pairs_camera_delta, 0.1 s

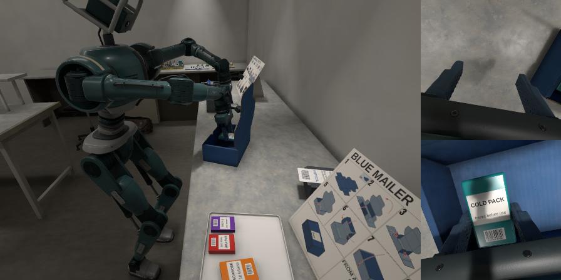R 90 -22 1087, 24 89 39, -36 46 -81, 58. L 109 -193 1225, 24 87 43, -17 48 -86, 80. Base. Camera 551, -4 -88 -47

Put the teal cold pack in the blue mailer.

R: position x=+4 y=+20 z=+7 rotation rx=+0.1 ry=+0.0 rz=-0.3 grip=-2 | L: position x=+0 y=+0 z=+0
